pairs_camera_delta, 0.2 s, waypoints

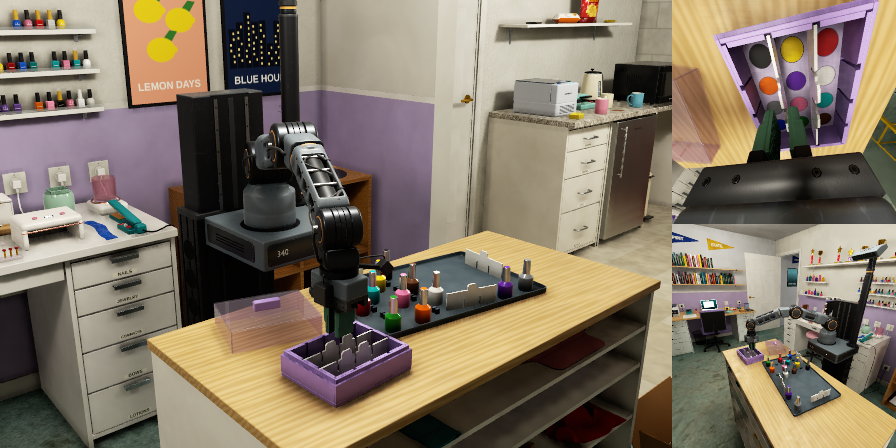R 6 185 1206, 1 95 30, 68 21 -70, 14. Base. Camera 622, 0 -95 -30

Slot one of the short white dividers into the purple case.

position x=+0 y=-8 z=+15 rotation rx=+1.2 ry=+1.3 rz=-0.8 | base forward=+0 left=+0 turn_left=+0.0
